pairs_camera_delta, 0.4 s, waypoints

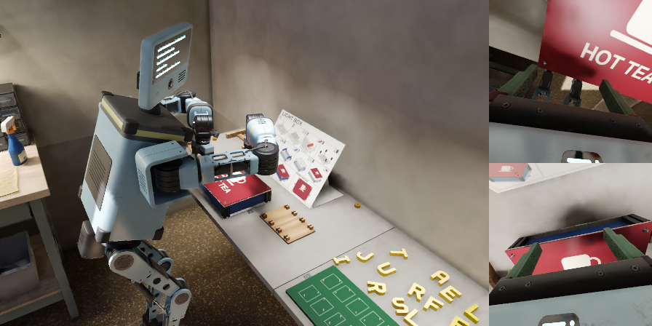R 45 3 1687, 0 85 52, 53 44 -72, 108. L -190 16 1651, -9 88 47, 63 41 -66, 108. Base. Camera 1842, 1 -86 -51

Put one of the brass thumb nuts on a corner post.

R: position x=+0 y=+0 z=+0 rotation rx=-0.3 ry=-0.1 rz=+0.3 | L: position x=-27 y=-96 z=+130 rotation rx=+2.5 ry=-8.7 rz=-7.5 | base forward=+0 left=+0 turn_left=+0.0
